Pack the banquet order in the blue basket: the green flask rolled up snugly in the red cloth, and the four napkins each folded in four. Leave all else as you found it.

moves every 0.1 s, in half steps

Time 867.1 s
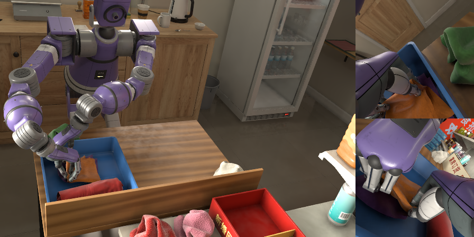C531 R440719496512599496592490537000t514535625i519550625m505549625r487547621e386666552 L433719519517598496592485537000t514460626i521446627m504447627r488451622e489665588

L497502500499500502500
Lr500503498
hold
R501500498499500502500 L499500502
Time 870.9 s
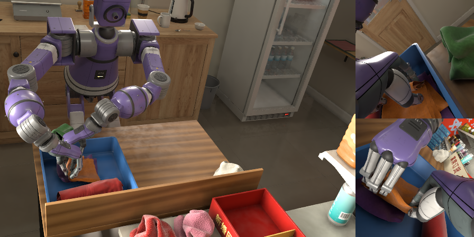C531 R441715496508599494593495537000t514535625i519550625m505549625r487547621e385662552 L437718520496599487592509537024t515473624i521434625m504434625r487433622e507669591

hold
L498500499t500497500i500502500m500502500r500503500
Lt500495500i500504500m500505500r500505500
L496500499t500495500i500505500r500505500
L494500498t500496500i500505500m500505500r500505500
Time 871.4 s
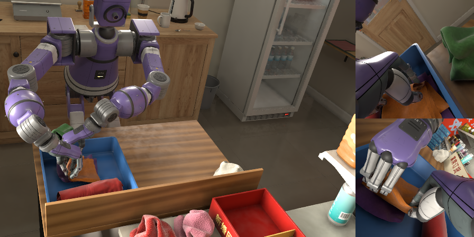C531 R441715496508599494593495537000t514535625i519550625m505549625r487547621e385663552 L436718520496599487592509537015t515468624i521438625m504438625r487438622e507669591

L494500498t500496500i500505500m500505500r500505500
L494500498t500496500i500505500m500505500r500505500
L494500498t500496500i500505500m500505500r500505500
L494500498t500496500i500505500m500505500r500506500
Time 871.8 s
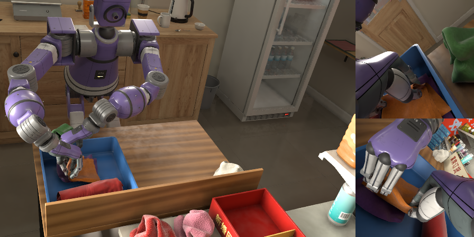C531 R441715496508599494593495537000t514535625i519550625m505549625r487547621e385662552 L435718519496599487592509537004t515464624i521444626m504445625r487444622e505669591

L494500498t500495500i500505500m500505500r500506500
L496500499t500495500i500506500m500505500r500506500
Lt500494500i500506499m500506500r500506500
Lt500492499i500507498m500506499
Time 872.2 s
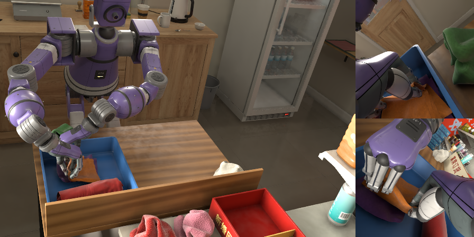C531 R441715496508599494593495537000t514535625i519550625m505549625r487547621e385662552 L434718519496599487592509537000t515463626i522447626m504449627r487451622e504669590

L500500500t500491497i499506498m500503498
Lt501483494i499510496m501505496
Lt502477492i498514495m501507496
Lt502477491
Li498515494
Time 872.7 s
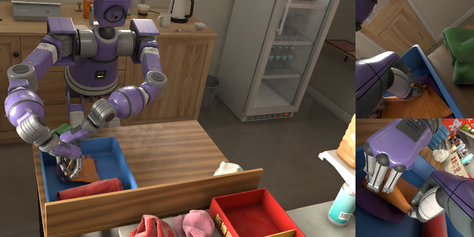C531 R441715496508599494593495537000t514535625i519550625m505549625r487547621e385663552 L434718519496599487592509537000t515463626i521448626m504449626r487452622e504669590

hold
R500498500 L500498500
R504492501502500501500 L502490501501500496500
R506484502502500504500 L503482503502500494500
R509480502500500506500 L505476504502500494500
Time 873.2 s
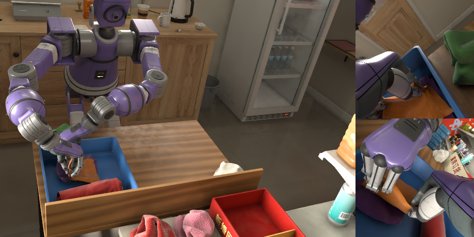C531 R442713496507600494593496537000t514535625i519550625m505549625r487547621e386662551 L434716520498599488593506537000t515462626i522448626m504449626r487452622e504667590

R510478504500500506500 L506474505502500494500
R512478505502500504500 L507472504502500494500
R512474505502500504500 L507470504502500494500
R515474505502500504500 L509470505502500494500
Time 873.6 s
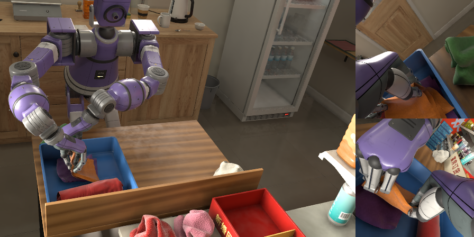C531 R444708497503600495593499537000t514535625i519550625m505549625r487547621e387659551 L436710520502599489593502537000t515462626i522448626m504449626r487452622e504663589

R516472506 L512470505
R516470506500500503500 L516468506501500498500
R518466507 L518466507
R522466508 L516462509
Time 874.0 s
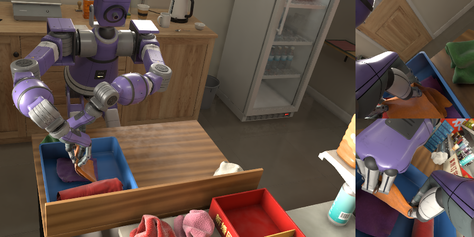C531 R448702498502600495593500537000t514535625i519550625m505549625r487547621e389656551 L439703522504599490593500537000t515462626i522448626m504449626r487452622e507660590

R523464510 L519464509
R523464510 L522462508e523476507
R525464511 L525462508e525476508
R528462511 L523462510e523476507
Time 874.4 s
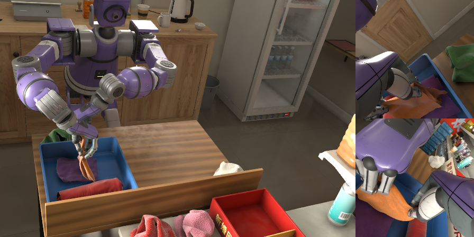C531 R453694500502600495593500537000t514535625i519550625m505549625r487547621e390652550 L444696524504599490593500537000t515462626i522448626m504449626r487453622e512655591

R528464511 L525464511
R526460512e510476501 L526460512
R528456514 L529454512
R531454516 L531454516
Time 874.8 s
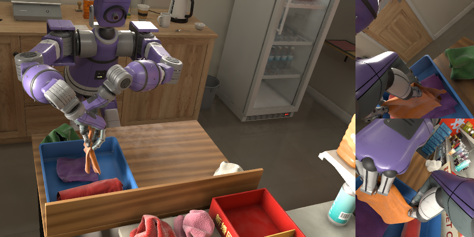C531 R459686503502600495593500537000t514535625i519550625m505549625r487547621e393648550 L449687526504599490593500537000t515462626i522448626m504449626r487453622e517651593

R532458518 L532458518
R535466520 L535466520
R540476521 L537476521
R543484524 L544484525
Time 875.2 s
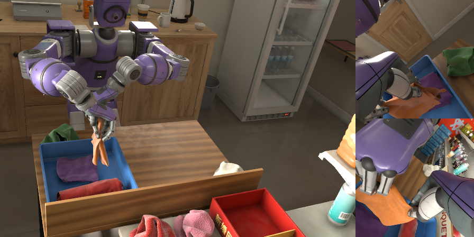C531 R466679507502600495593500537000t514535625i519550625m505549625r487547621e396645550 L457681530504599490593500537000t515462626i522448626m504449626r487453622e524648596

R547490528 L549492529e546496527
R552496535e514492502 L552496535e552494535
R557496539e517488502 L557496539
R558496543 L560496541
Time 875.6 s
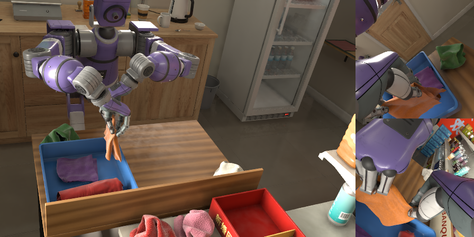C531 R477678514502600495593500537000t514535625i519550625m505549625r487547621e400643551 L468680538504599490593500537000t515462626i522448626m504449626r487453622e534648603

R561500545 L561500545
R564498545 L563498547
R566498546 L563498547
R561498545 L563500544
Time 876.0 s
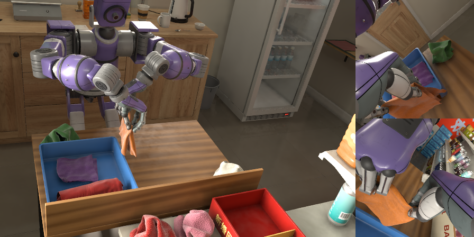C531 R490678524502600495593500537000t514535625i519550625m505549625r487547621e406643551 L481679547504599490593501537000t515462626i522448626m504449626r487453622e545650613

R558502543e534492506 L561502542e542500552
R558506543501500498500 L558504543
R558508543503500500500 L558508543
R560516544 L560516544
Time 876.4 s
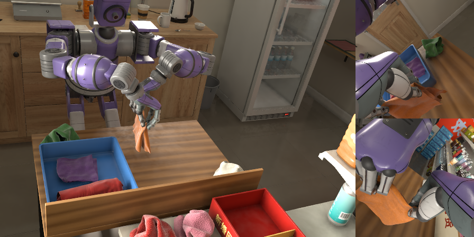C531 R502679533501600497593500537000t514535625i519550625m505549625r487547621e413642552 L493680556504599490593501537000t515462626i522448626m504449626r487453622e554651624

R561516542503500500500 L560518544
R560520544503500500500 L560520544
R558522543e548502512 L558522543
R558524540502500501500 L557524541e523508559
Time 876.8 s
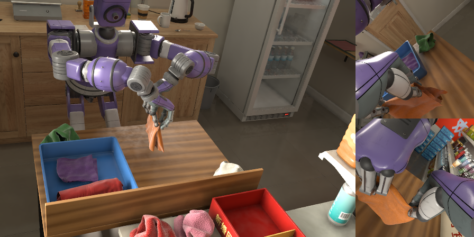C531 R515683542501600498593500537000t514535625i519550625m505549625r487547621e423643555 L505685565503599490593501537000t515462626i522448626m504449626r487453622e560655637

R554522536502500501500 L555524537e518504555
R552522535503500500500 L552522535
R549522529503500500500 L549522529
R547522525 L547520528
